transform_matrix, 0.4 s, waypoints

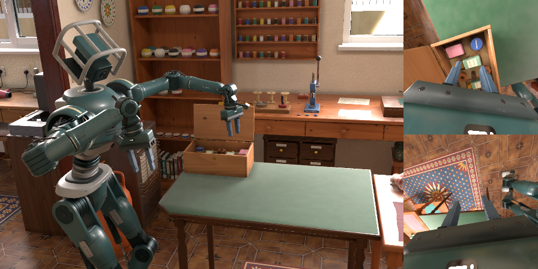R 377 -323 1132, 18 1 -98, -98 0 -18, 49. L 510 453 978, 10 -5 -99, -50 -86 0, 42. Base. Camera 959 -1574 1740, -27 90 -35, 96 27 -5
right matrix: 0.005 -0.984 0.179 0.377 -1.000 -0.004 0.010 -0.323 -0.009 -0.179 -0.984 1.132; gripper: 0.049
left matrix: 0.859 -0.502 0.102 0.510 -0.499 -0.865 -0.055 0.453 0.115 -0.004 -0.993 0.978; gripper: 0.042
base: 0.000 0.000 0.000

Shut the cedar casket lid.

right matrix: 0.005 -0.984 0.179 0.377 -1.000 -0.003 0.010 -0.323 -0.009 -0.179 -0.984 1.132
left matrix: 0.907 -0.413 0.081 0.499 -0.411 -0.911 -0.036 0.466 0.089 0.000 -0.996 1.008
